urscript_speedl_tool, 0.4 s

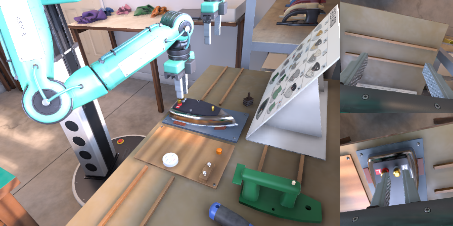R 0 372 626, 0 100 -1, 50 1 86, 20. L 128 267 828, -1 100 0, 48 0 88, 91. Base. Camera 1254, -6 58 81, 99 11 0

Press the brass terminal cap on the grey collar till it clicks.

speedl(in_tool([-0.001, 0.001, 0.000, 0.00, 0.00, 0.00]), a=5) # right
rq_move(255) # right
speedl(in_tool([0.000, 0.000, 0.000, 0.00, 0.00, 0.00]), a=5) # left
rq_move(44) # left
set_base([0.000, 0.000, 0.000])
